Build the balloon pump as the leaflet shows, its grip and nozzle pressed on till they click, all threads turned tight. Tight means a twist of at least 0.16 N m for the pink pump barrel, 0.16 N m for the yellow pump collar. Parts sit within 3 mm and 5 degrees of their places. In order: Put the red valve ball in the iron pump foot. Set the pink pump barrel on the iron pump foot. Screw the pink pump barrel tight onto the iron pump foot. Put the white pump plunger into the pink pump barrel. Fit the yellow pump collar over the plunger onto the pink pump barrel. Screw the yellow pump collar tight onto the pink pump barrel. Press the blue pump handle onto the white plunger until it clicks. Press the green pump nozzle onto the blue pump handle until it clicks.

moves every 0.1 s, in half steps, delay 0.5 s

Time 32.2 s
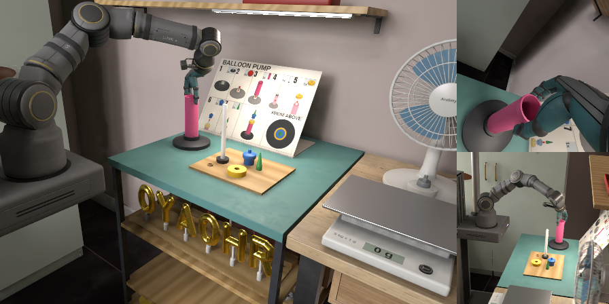C522 R471564523500600500454500589053t513506605i518572606m504572605e412509477

R502500498500504500500t500505500i500496500m500495500e496506506
R502498498500506500500i500496500m500495500e492508510
R500500500500506500500t500504500i500496500m500495500e492508512
R500500500500508502500t500504500i500495500m500495500
R502500498500508502500t500504500i500495500m500495500
R502500498500508500500i500498500m500499500
R502500498500510500500t501512499i500494499m500497499
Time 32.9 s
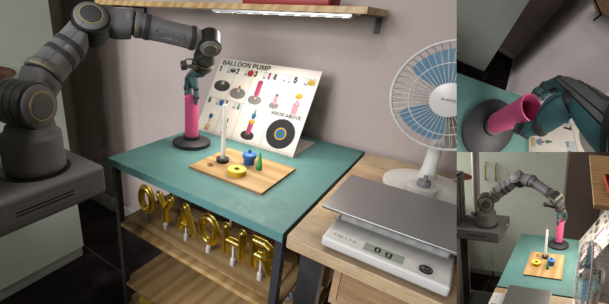C522 R472564523500600500455500589048t513509605i518570606m504569605e412509477

R502500498500520500500t502519496i500488497m500494498
R502500498500532500500t502520496i499487497m500493498
R502500500500556500500t502521495i499485497m500491498
R502500500498580500500
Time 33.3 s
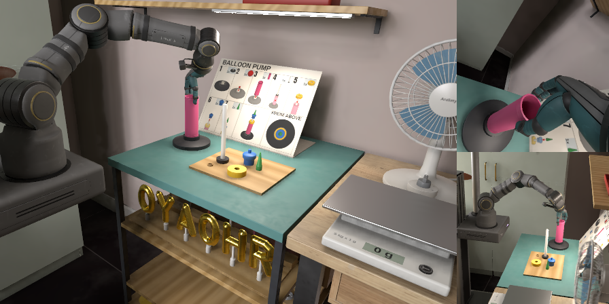C522 R471564523500600500459500591041t512511605i518566606m504565605e411510479

R502500502498604500500
R502500500498622500500
R502502500500630500500
R504502500500634500500
